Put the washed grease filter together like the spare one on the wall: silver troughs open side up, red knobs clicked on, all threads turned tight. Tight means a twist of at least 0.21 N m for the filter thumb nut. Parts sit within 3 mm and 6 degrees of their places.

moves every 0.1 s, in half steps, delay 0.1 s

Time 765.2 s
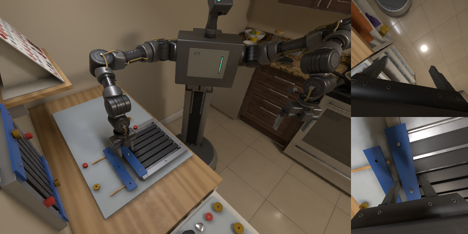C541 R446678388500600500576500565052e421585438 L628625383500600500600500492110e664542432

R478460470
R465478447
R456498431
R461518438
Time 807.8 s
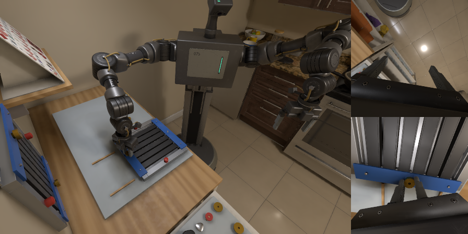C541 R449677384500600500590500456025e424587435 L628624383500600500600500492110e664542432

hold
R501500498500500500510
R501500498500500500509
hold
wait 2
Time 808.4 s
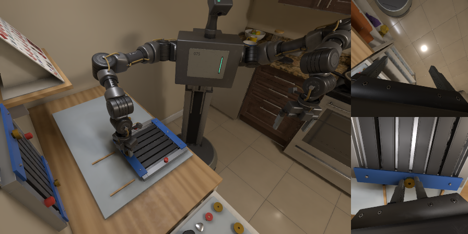C541 R449677384500600500586500449025e424587435 L628624383500600500600500492110e664542432

hold
R499500502500494500500
R499498502500468500500
R499498502500436500500
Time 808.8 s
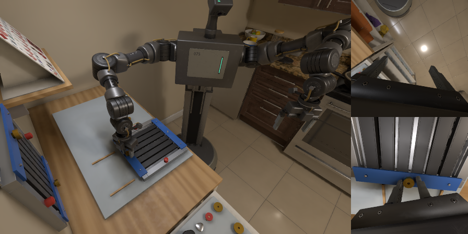C541 R450677383500600500587500451034e425587435 L628625383500600500600500492110e664542432

R500500500500408500500
R500500500500392500500e506478497
R500500500500384500500
R500498500500380500500
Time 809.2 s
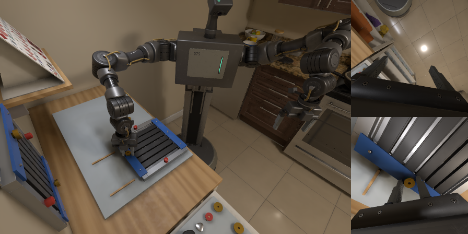C541 R449677384500600500599500516034e425585435 L628624383500600500600500492110e664542432

R500500500500382500500
R500500500500382500500e509478496
R500500500500382500500
R500500500500382500500e503490499
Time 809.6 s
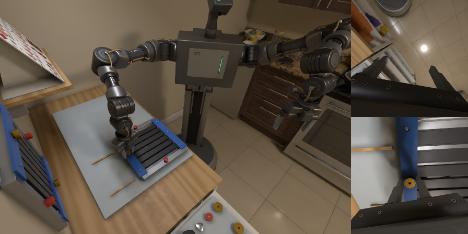C541 R449677384500600500555500584034e427581434 L628625383500600500600500492110e664542432

R502498501500382500500e497506501
R500500500500382500500
R497500501500380500500e500500500
R500500500500382500500
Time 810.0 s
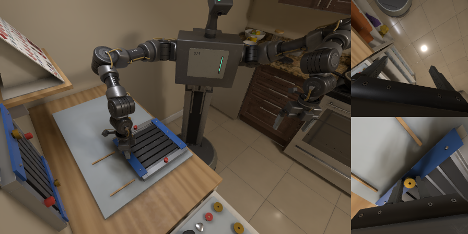C541 R449677383500600500476500597034e427580434 L628624383500600500600500492110e664542432

R502500501500380500500e496502503
R502498501500382500500
R499500502500382500500e500500500
R498500499500382500500e500500500
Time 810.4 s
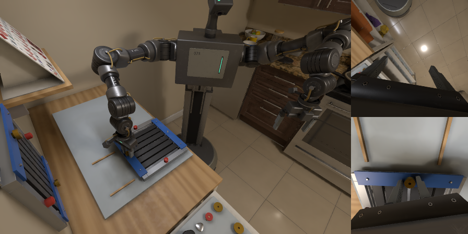C541 R449677384500600500412500547034e427579434 L628624383500600500600500492110e664542432

R500500500500382500500
R500500500500382500500e496502503
R502498501500380500500
R499500502501380498500e497508501
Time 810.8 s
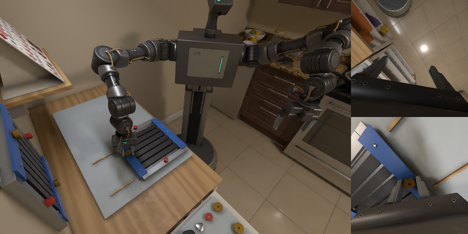C541 R449677384500600500406500467034e427579433 L628625383500600500600500492110e664541432

R501498498500382500500
R500502500500382500500e496504503
R500500500500382500500
R499500502501386498500e497508501
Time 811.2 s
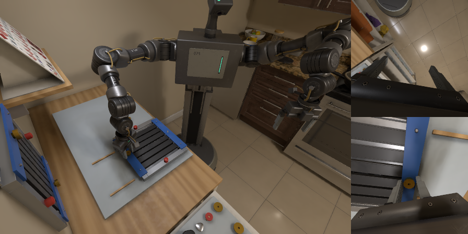C541 R449677384500600500461500408034e427579433 L628625383500600500600500492110e664542432

R500498500500402500500
R500500500500426500486
R500500500500458500500
R500500500500484500500
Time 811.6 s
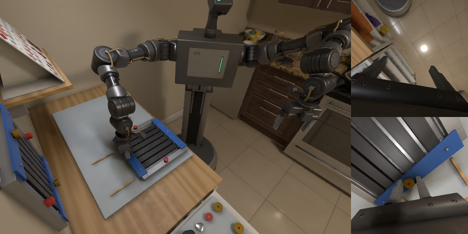C541 R449677384500600500518500402034e427579433 L628624383500600500600500492110e664541432

hold
R501500498500506500500
R501500498500532500500
R501500498500564500493
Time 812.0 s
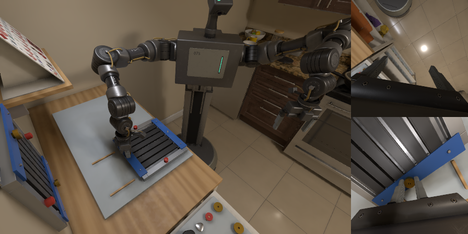C541 R449677384500600500522500403025e427579433 L628624383500600500600500492110e664541432

R501500498500594500504
R501500498500612500500
R501500498500620500500
R501500498500620500500
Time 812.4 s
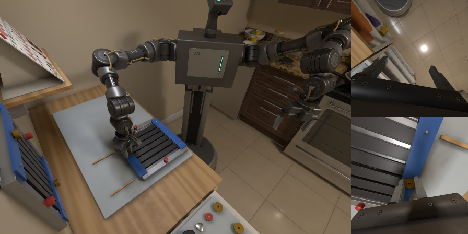C541 R449677384500600500459500409025e426582434 L628624383500600500600500492110e664541432

R501500498500620500500
R501500498500622500500e500504500
R501500498499622502500
R499500497499622502500e500500500
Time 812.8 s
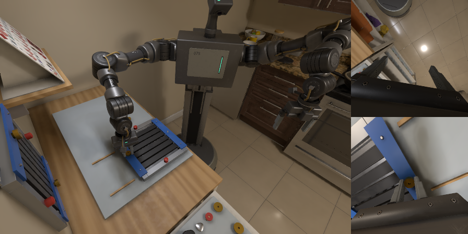C541 R449677384500600500405500469025e425586435 L628624383500600500600500492110e664542432

R499500497499620502500e500496500
R499500497500620500500
R499500497500620500500e500496500
R499500497499622502500
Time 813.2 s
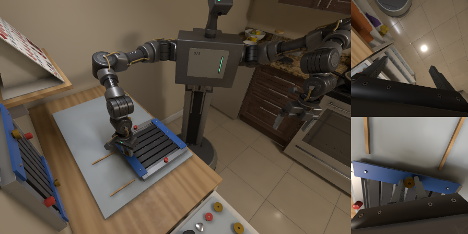C541 R449677384500600500408500540025e425586435 L628624383500600500600500492110e664542432

R499500497499622502500e500496500
R499500497500620500500e500498500
R499500497500620500500
R499500497500620500500e500498500
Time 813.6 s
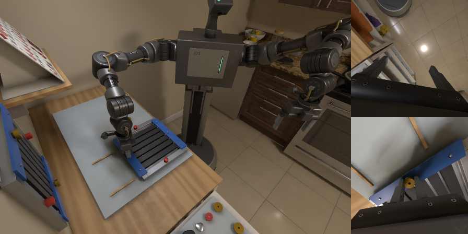C541 R449677384500600500477500597025e425585435 L628624383500600500600500492110e664542432

R499500497500622500500
R499500497500622500500e504494497
R499500497500622500500
R498500499500620500500e500496500
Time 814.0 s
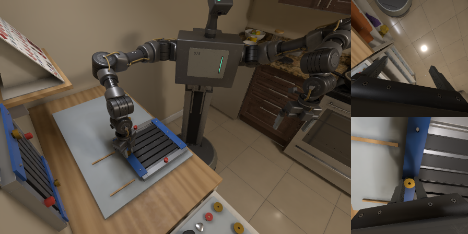C541 R449677384500600500557500582025e425586435 L628624383500600500600500492110e664541432

R498500499500620500500e503496499
R498500499500620500500e506494497
R500500500500620500500
R500500500500618500500e500504500
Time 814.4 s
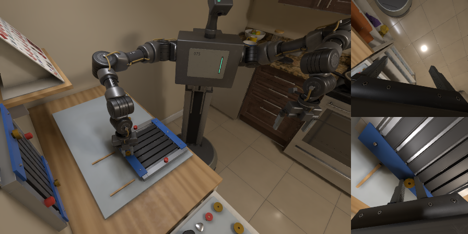C541 R449677384500600500599500514025e425585435 L628624383500600500600500492110e664542432

R500500500500600500500
R500500500500576500500
R501500498500544500500
hold
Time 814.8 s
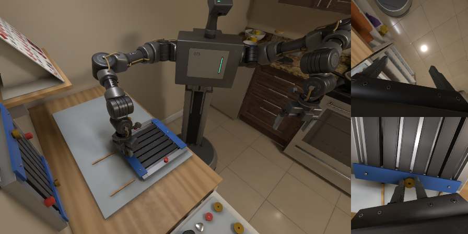C541 R449677384500600500588500452025e424587435 L628624383500600500600500492110e664542432

hold
hold
R500500500500498500510
R500500500500498500509
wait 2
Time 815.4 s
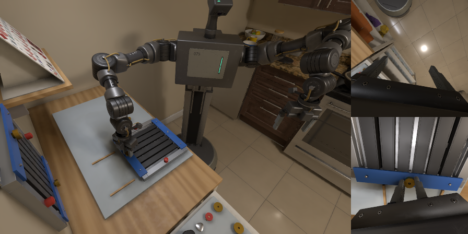C541 R449677384500600500587500450025e424587435 L628624383500600500600500492110e664542432

R500500500500494500500
R500500500500468500500
R500498500500436500500
R500498500500406500500
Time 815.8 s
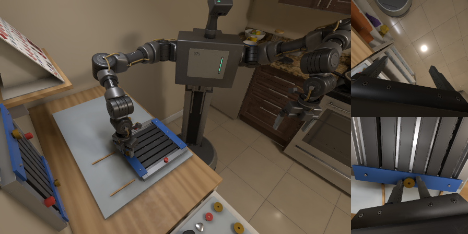C541 R449677383500600500591500458034e424587435 L628624383500600500600500492110e664542432

R500500500500388500500e506478497
R500500500500382500500
R500500500500380500500
R500500500500382500500
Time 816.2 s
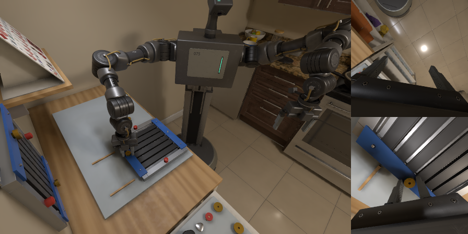C541 R449677383500600500596500528034e425583434 L628624383500600500600500492110e664542432

R499500502500382500500e509476496
R500498500500380500500e506484497
R500498500500380500500
R502500501500380500500e500502500
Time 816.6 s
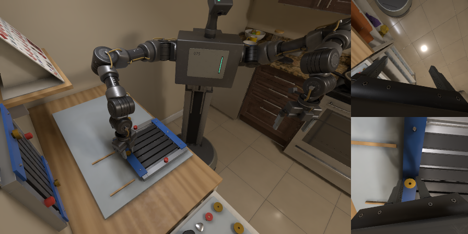C541 R449677383500600500544500590034e427580434 L628624383500600500600500492110e664541432

R500500500500380500500
R500500500500380500500e496502503
R500498500500380500500
R499500502500382500500e496502503
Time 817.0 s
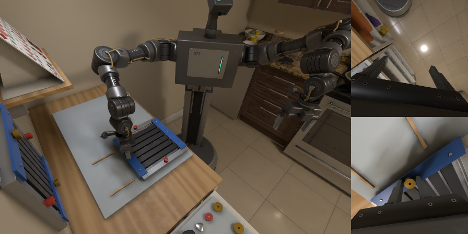C541 R449677383500600500462500592034e427579433 L628624383500600500600500492110e664542432

R500500500500380500500
R500500500500380500500e496504503
R500498500500380500500
R499500502500380500500e500498500
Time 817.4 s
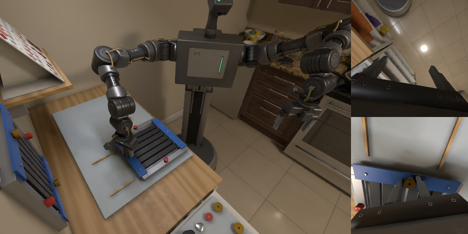C541 R449677383500600500406500534034e427579433 L628625383500600500600500492110e664542432

R500500500500380500500e500498500
R502500501501382498500
R500500500501384498500e496504503
R501498498498402499500
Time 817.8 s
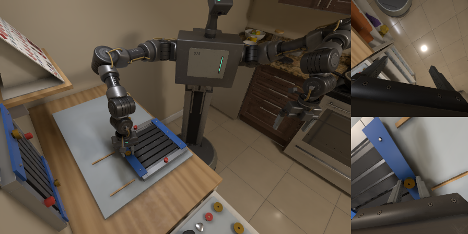C541 R449677384500600500407500462034e427579433 L628624383500600500600500492110e664542432

R499502502500424500486e497508501
R500500500500458500500
hold
hold
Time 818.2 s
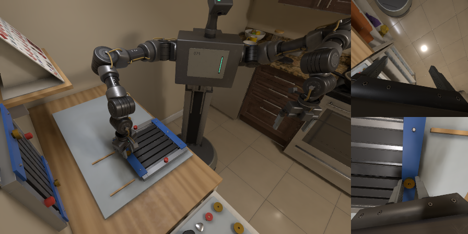C541 R449677384500600500449500414026e427580433 L628624383500600500600500492110e664541432

R498500499500506500500
R498500499500532500493
R498500499500564500504
R498500499500592500500
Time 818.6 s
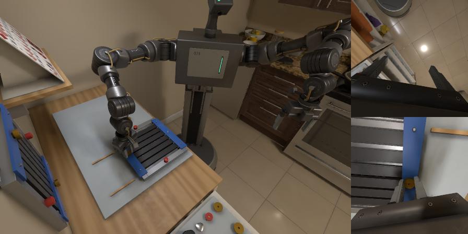C541 R449677384500600500443500418025e427580434 L628625383500600500600500492110e664542432

R498500499500608500500
R498500499500616500500
R500500500499616502500
R500500500500618500500e500510500
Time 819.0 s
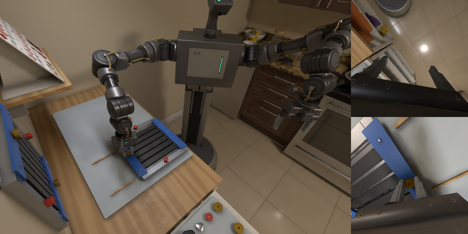C541 R449677384501600500403501474025e425584434 L628624383500600500600500492110e664542432

R500500500500618500500e500498500
R500500500500616500500
R500500500500616500500e503496499
R500500500500616500500
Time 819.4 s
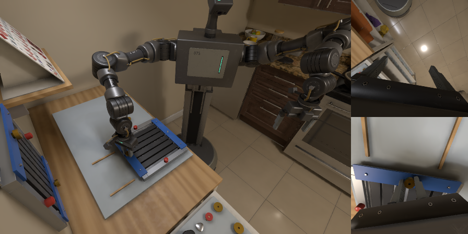C541 R449677384500600500415500553025e425586435 L628624383500600500600500492110e664541432

R500500500502616501500e501498498
R501500498500618500500e501502498
R501500498500618500500e504500497
R501500498500618500500e504498497
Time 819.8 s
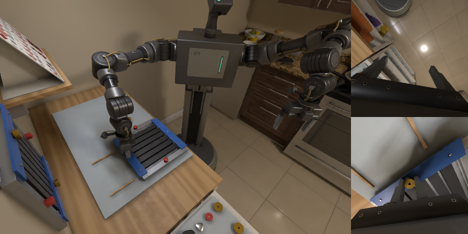C541 R449677384500600500481500598025e425586435 L628624383500600500600500492110e664541432

R501500498500616500500
R501500498500618500500e504494497
R501500498500616500500
R501500498500616500500e506498497
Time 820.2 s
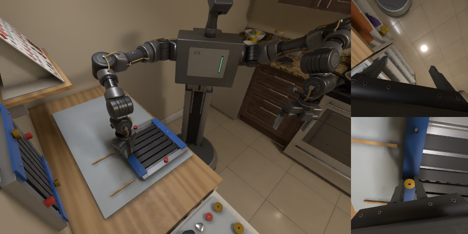C541 R449677384500600500550500587025e425586435 L628624383500600500600500492110e664541431

R501500498500616500500e500500500
R501500498500618500500e500498500
R499500497500616500500e504498497
R499500497500598500500
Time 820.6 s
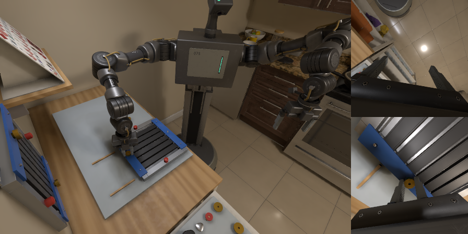C541 R449677384500600500599500514025e425586435 L628624383500600500600500492110e664541432

R499500497500576500500
R500500500500544500490
R502500501500518500490
R502500501500504500490
